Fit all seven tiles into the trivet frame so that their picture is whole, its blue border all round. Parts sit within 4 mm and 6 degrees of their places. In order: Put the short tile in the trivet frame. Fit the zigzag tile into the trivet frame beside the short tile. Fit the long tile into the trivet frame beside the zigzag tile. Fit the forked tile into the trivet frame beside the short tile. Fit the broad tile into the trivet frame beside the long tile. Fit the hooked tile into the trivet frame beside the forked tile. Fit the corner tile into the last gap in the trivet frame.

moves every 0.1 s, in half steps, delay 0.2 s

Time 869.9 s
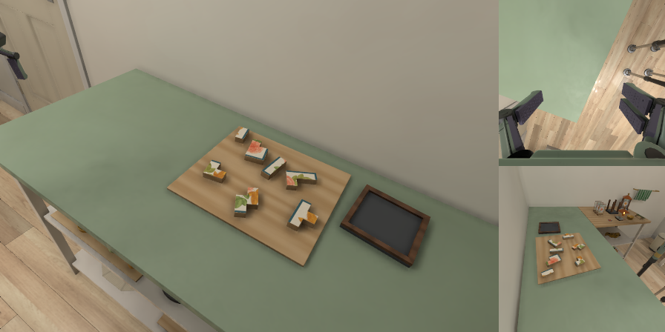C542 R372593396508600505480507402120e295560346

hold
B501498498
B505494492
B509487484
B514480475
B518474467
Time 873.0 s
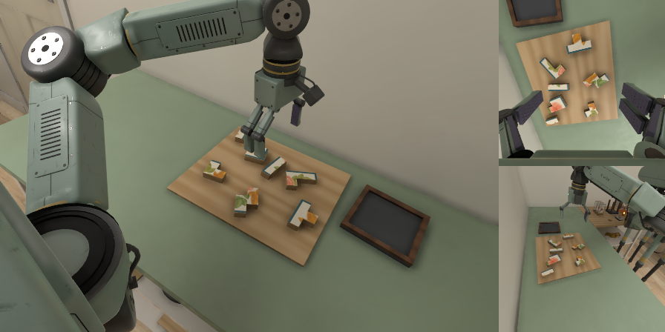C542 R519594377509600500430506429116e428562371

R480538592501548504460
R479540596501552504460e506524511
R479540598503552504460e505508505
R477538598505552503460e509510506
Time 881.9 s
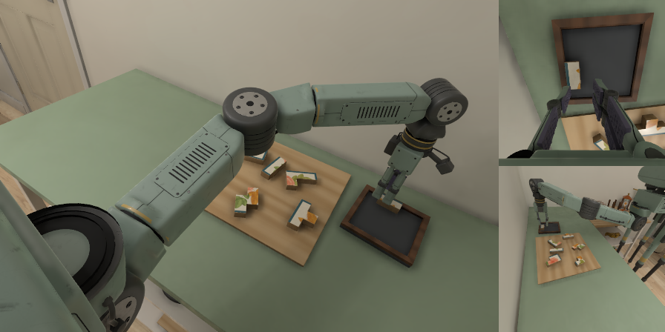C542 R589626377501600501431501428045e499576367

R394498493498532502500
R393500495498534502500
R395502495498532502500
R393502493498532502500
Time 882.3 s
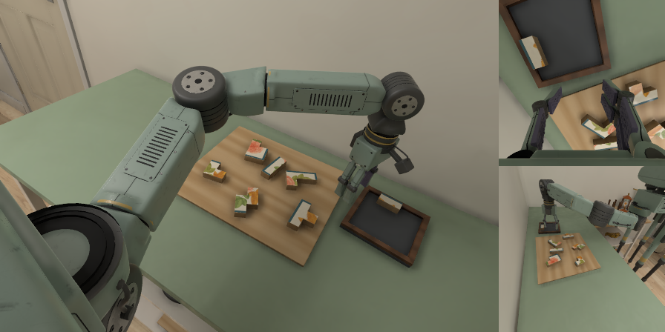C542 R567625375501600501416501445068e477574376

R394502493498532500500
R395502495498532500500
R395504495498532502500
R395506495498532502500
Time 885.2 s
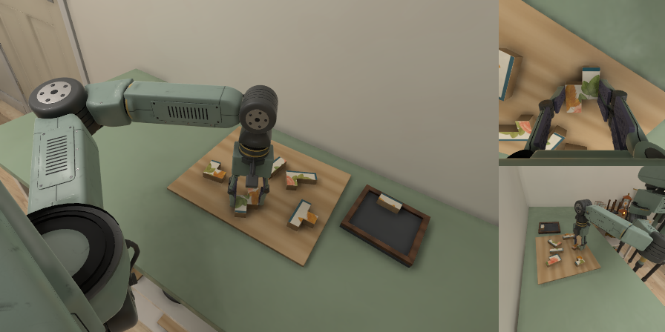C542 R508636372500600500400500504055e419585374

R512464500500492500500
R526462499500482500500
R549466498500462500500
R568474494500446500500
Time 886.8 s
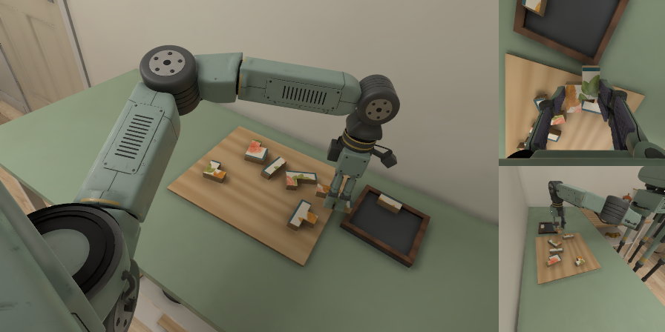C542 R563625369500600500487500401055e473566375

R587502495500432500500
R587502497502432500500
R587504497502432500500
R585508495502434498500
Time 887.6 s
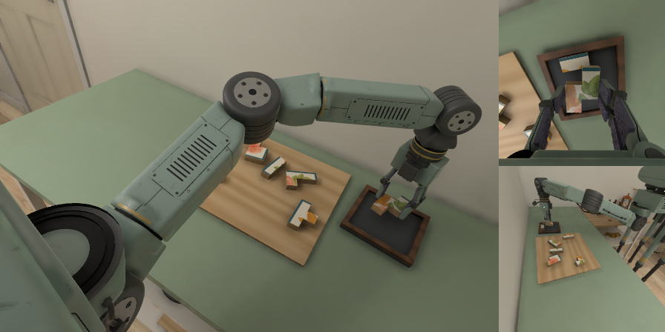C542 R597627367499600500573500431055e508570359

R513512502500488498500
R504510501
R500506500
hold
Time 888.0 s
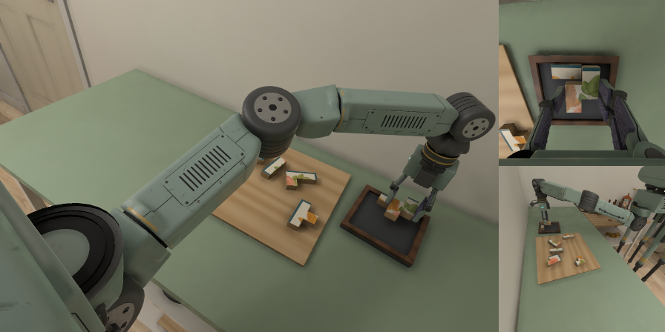C542 R601630367500600500580500440055e511572357

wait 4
R500502500
R500504500
R500508500
R500512500
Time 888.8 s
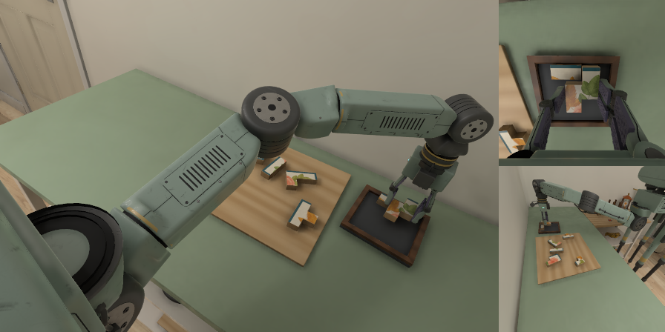C542 R601630367500600500580500440055e511572357

R500512500
R500512500
R500512500
R500512500
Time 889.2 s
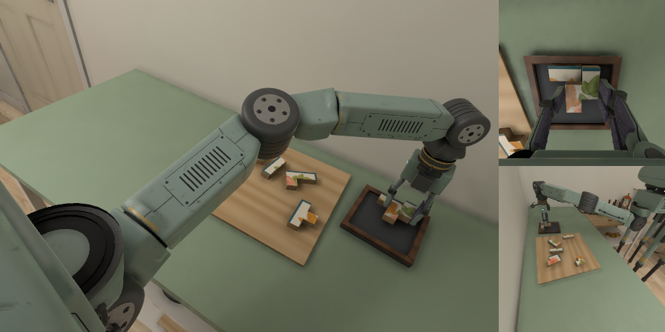C542 R601633367500600500580500440055e511573358

R500512500
R500510500
R500508500
R498506500
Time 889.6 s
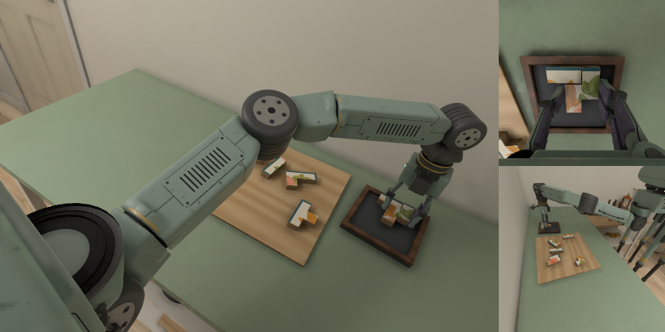C542 R601635367500600500580500440055e511574358

hold
hold
hold
R500500500500500500510
R500500500500500500506
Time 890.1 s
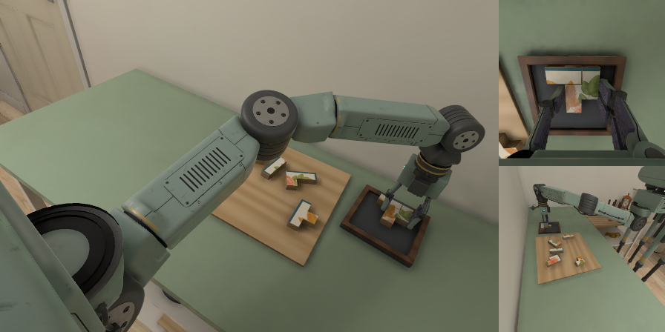C542 R601636367500600500580500440055e511575358

hold
hold
hold
hold
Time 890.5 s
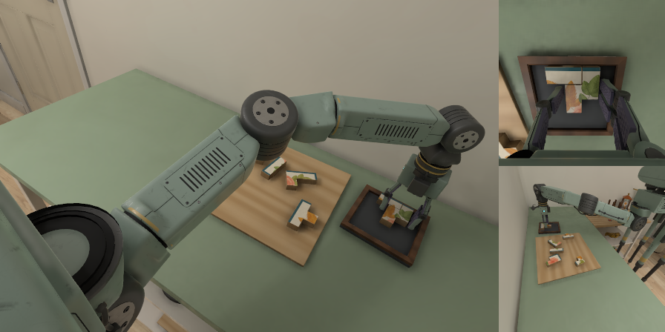C542 R601636367500600500580500440061e511575358

R500488500
R498474500
R489464506500494500500
R474464513500484500535
R446470527500468500500
R422478540500454500500
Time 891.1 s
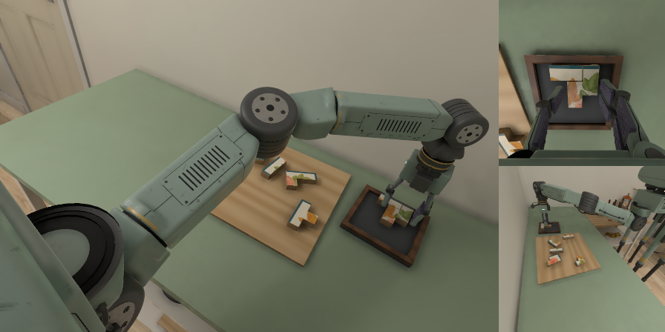C542 R600630368500600500582500442061e509571359

R406486548500444500500e408480551
R404494548498442500500e406492550
R404500548498442502500e404496542
R402502550498442502500e408506539
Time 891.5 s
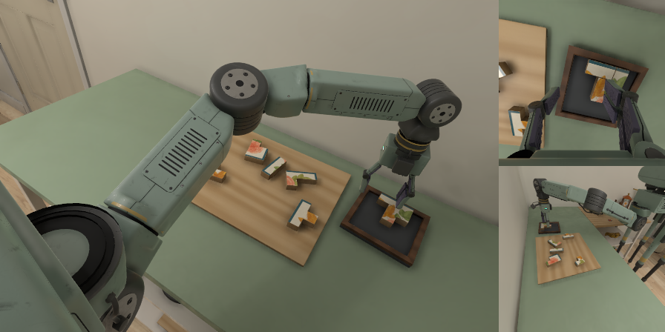C542 R583626376501600501596500472084e490566369

R404502548498444500500e409506533
R406504550498444500500e409498523
R404504548500442502500e410510520
R406506548500444502500e413512515
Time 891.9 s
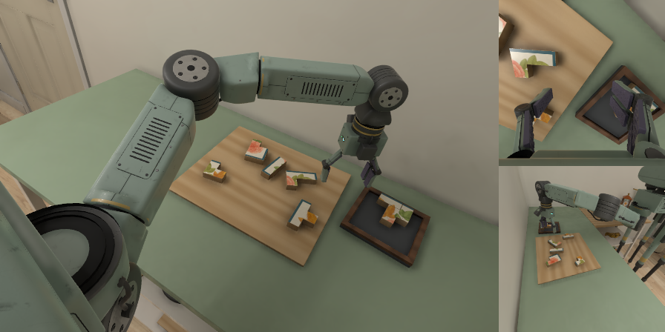C542 R563626386501600500599499514096e470566375

R404510548498442500500e414504509
R406510548498444500500e418494500
R411512544500448502500e426494497
R422514540500454502500
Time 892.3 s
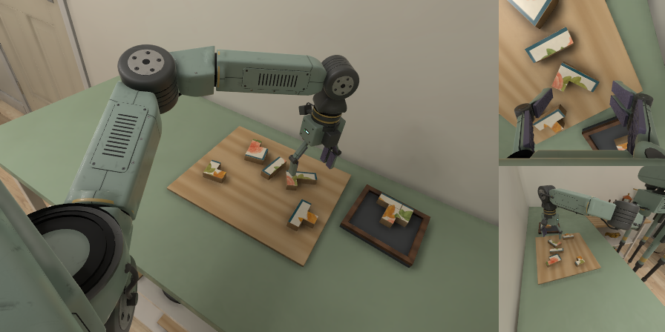C542 R543628396501600500585499553096e452567377

R444514528500466500500
R467514517500480500500
R485510507500492502500
R495510503
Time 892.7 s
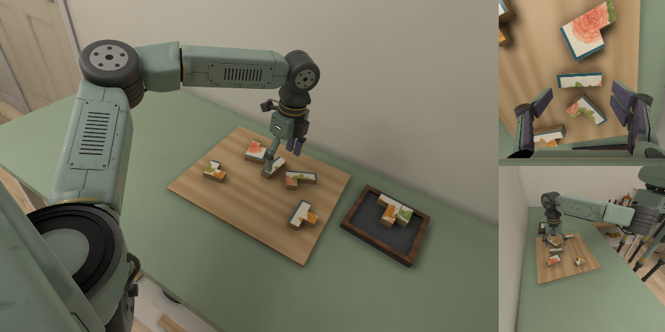C542 R528631403501600500566499575096e441567376

hold
R502502500500500500500
hold
hold
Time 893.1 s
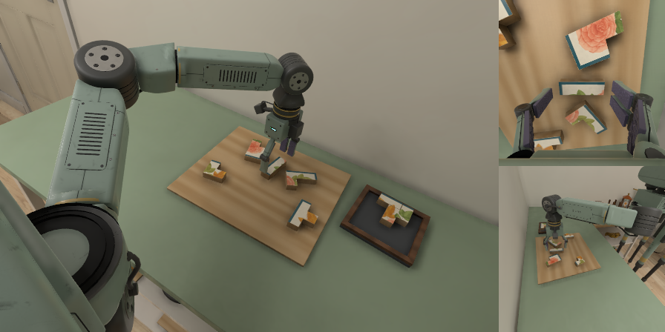C542 R527632404500600500564500577096e441567376

R500508500
R498516500498500500500
R498520500
R500518500
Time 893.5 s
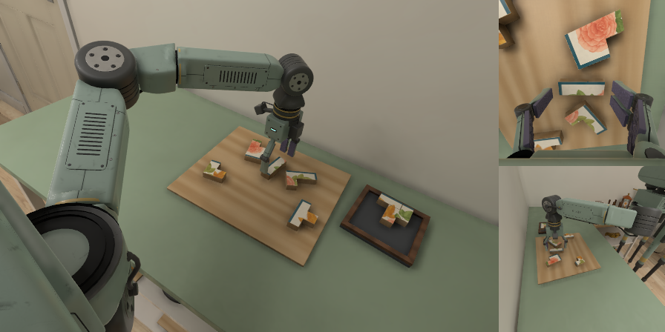C542 R527634404500600500564500577096e441568376

R500514500
R500508500500500500482
R500504500
hold
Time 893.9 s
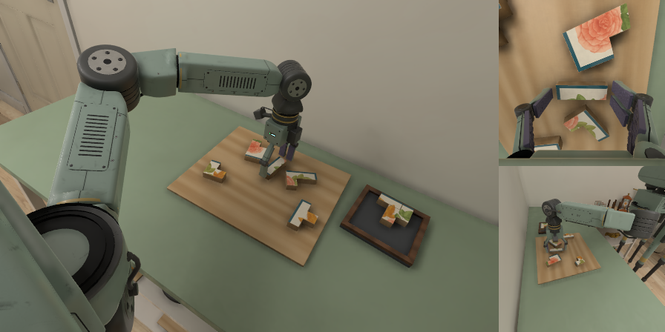C542 R527637404500600500564500577094e441569377

R500502500
hold
hold
R500488500500500500495
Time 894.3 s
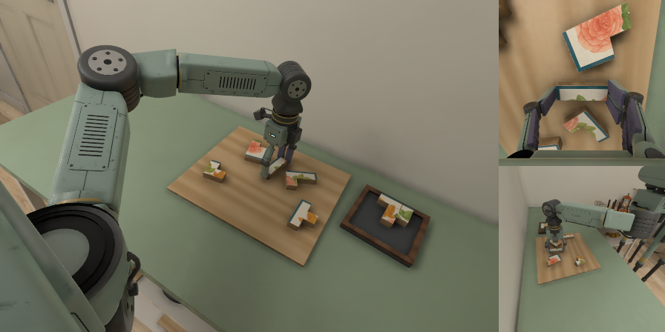C542 R527637404500600499564501577083e441570377

R502474500
R507462496500508500500
R518460490500520500500
R537466480500538500500
R552474473500556500500
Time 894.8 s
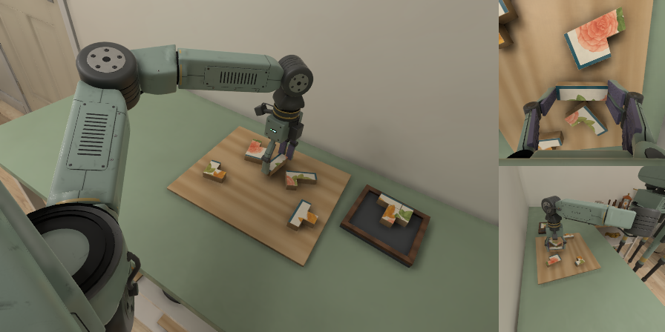C542 R528631403500600499567501574083e443567376

R561484467500566500500
R563490467502568500500
R563496467502568500500
R565498467500570500500
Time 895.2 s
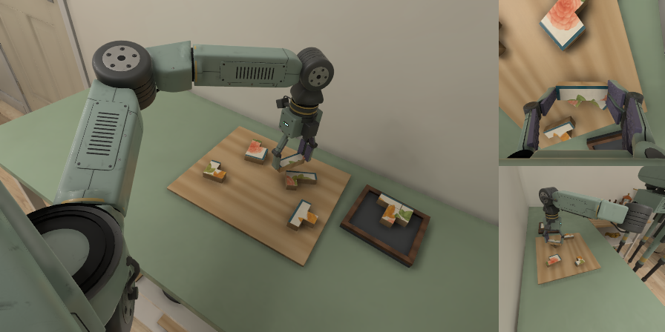C542 R539627398500600499591501542083e453568377

R565500467500568498500
R564500465500570498500
R563500467500570500500
R563500467500568500500
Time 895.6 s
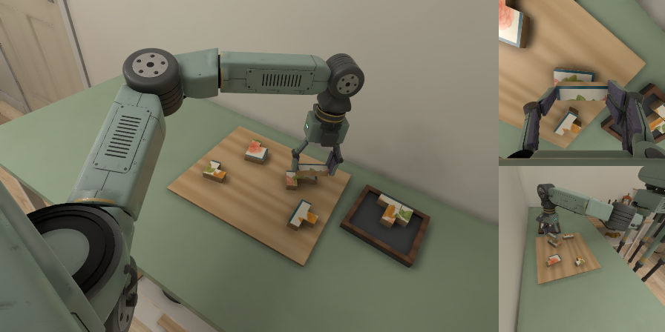C542 R552626391500600500600500493083e465570378

R565500467502568498500
R565500467502570498500
R565500467500570500500
R564500465500570500500
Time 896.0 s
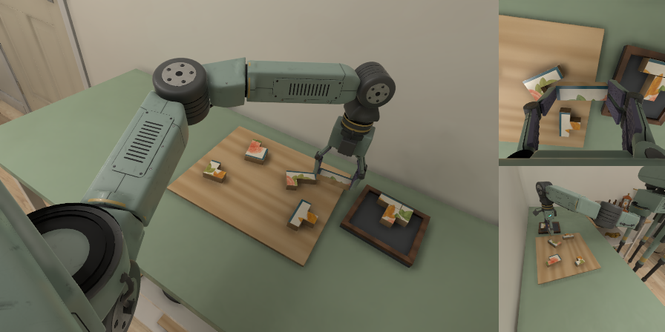C542 R566626384500600500584500446083e478573376

R563500467500570500500
R563500467502570498500
R563500467502568498500
R565500467500568500500
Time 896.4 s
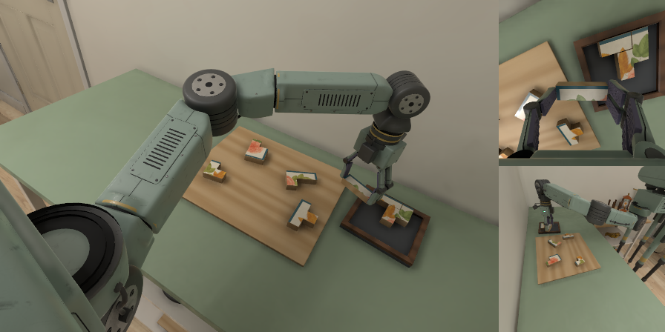C542 R578626378499600500553500415083e488575373

R563500467500568500500
R564502465500570500500
R563504467502570498500
R561508467502568498500
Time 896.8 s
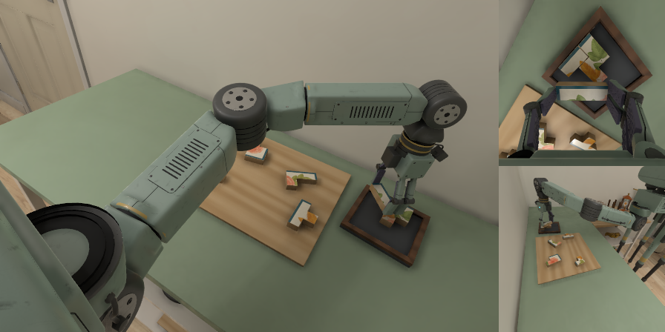C542 R593626370500600500499500400083e505577364

R557510470500564498500
R552512473500556500500
R537512480502540500500
R524512487502526500500
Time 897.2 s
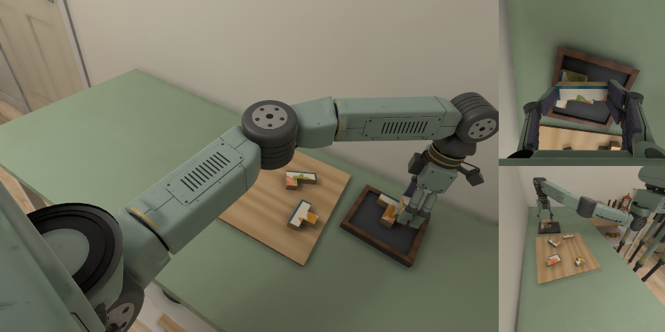C542 R605628363500600499454499411083e517580354

R511510496500512498500
R504508499
hold
R498502500500500500500
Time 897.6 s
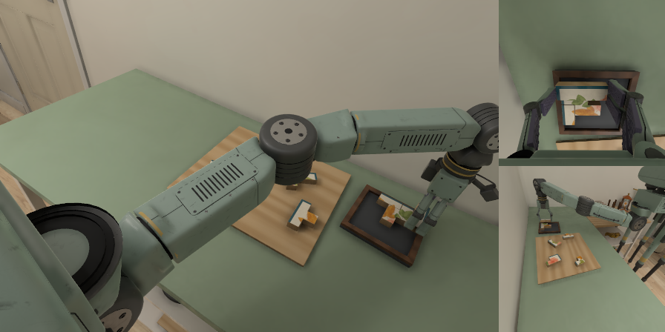C542 R609630361500600500440500420083e520581351

hold
R500500500
hold
hold
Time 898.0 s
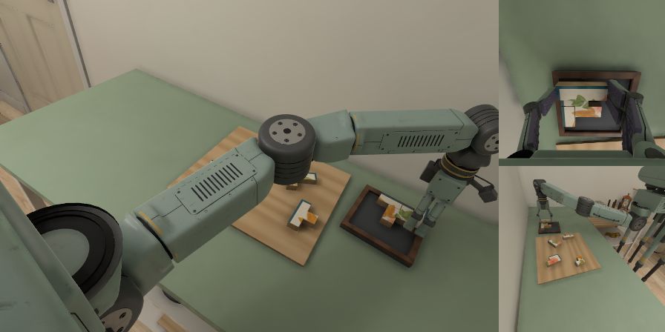C542 R609631361500600500440500420083e520581352

R500500500
R500502500
R500506500
R500510500
R500510502
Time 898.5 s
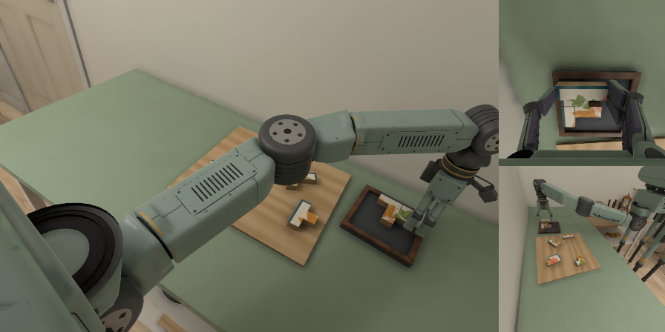C542 R609631361500600500440500420083e520582352

R500512500
R500512500
R500512500
R500510502
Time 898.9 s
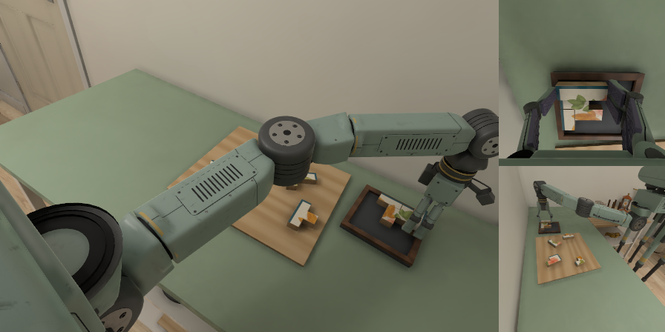C542 R609634361500600500440500420083e520583352

R500512500
R500512500
R500510500
hold
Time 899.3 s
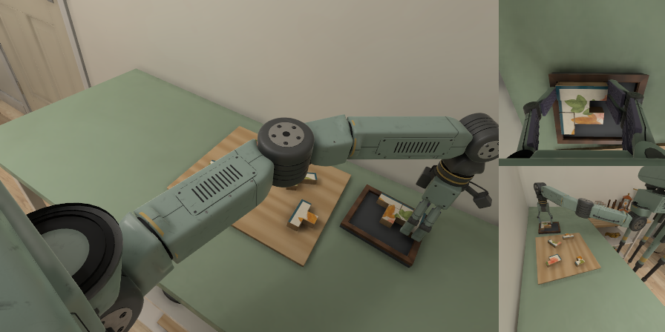C542 R609636361500600500440500420083e520584353

hold
R500500500500500500510
R500500500500500500506
hold
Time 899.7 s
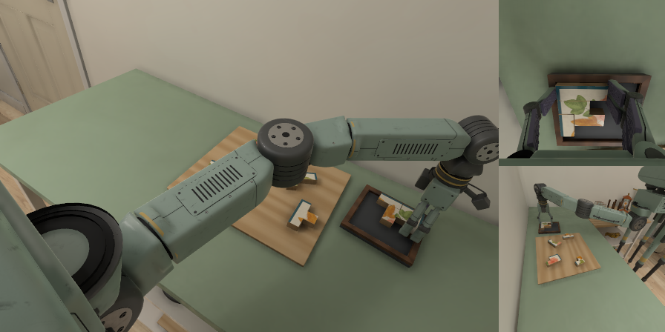C542 R609637361500600500440500420083e520584353

R500500500
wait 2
R500488500
R498474500
R486464501
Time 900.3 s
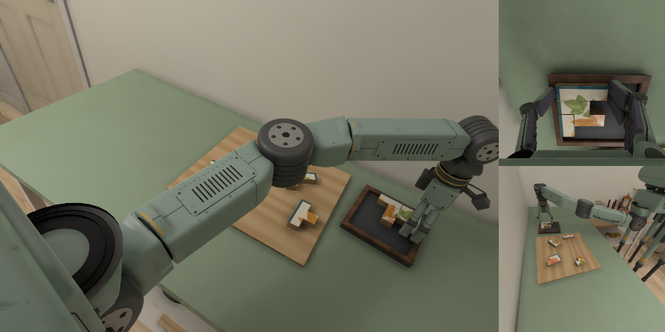C542 R609636361500600500440500420089e520584353

R470464502500498500507
R442468504
R415476503500496500500
R397484506498494500500
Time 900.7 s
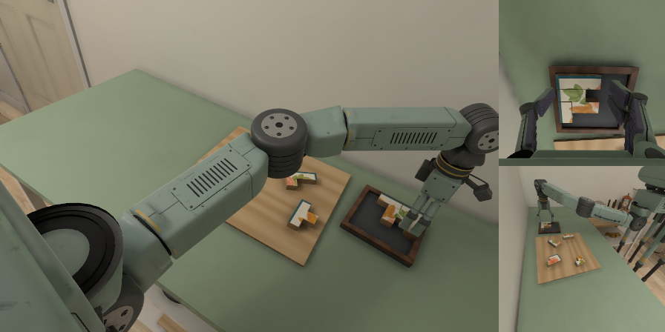C542 R603629362500600500440501420093e513580358

R395492505498494502500
R393498505498494502500
R393502505
R395504505498496500500e402506540
